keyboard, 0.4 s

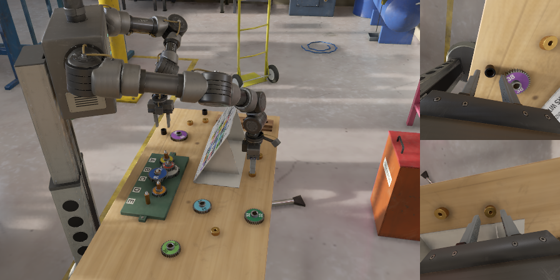R 146 943 1189, 0 100 0, -15 0 -99, 45. L -242 936 1506, 0 100 0, 99 0 -12, 43. Base. Camera 988, -1 56 83, 100 2 0

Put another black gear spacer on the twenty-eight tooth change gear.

R> f24 s1 L> d1 f23 s1
